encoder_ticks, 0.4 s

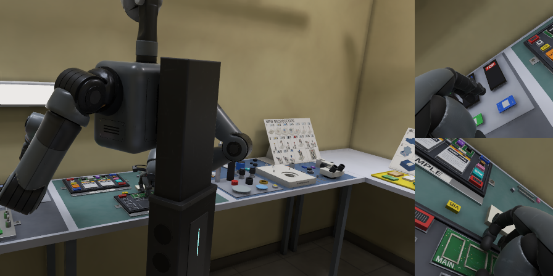R joints -54 13 -21 126 -39 -51 67, 256 -292 14, 0 -1 -100, 78 -63 0, 13, tips 17 26 108, 26 66 109, 6 45 65, -13 41 58. L joints 11 27 -42 122 9 -78 32, 488 55 151, 0 0 -100, -93 37 0, 96, tips 17 13 122, 29 -106 123, 6 -107 125, -18 -107 121. Torso joints 701. Base. Camera -625 851 588, 46 -86 -21, -87 -48 8
1431,2199,1806,3480,1606,1469,2813,13,17,26,108,26,66,109,6,45,65,-13,41,58,2178,2357,1576,3437,2156,1163,2414,96,17,13,122,29,-106,123,6,-107,125,-18,-107,121,701,0,0,2048

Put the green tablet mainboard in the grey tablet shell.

1431,2199,1807,3479,1607,1470,2814,10,17,27,108,26,64,108,6,45,65,-13,42,58,2177,2357,1576,3437,2156,1163,2414,96,17,13,122,29,-106,123,6,-107,125,-18,-107,121,701,0,0,2048
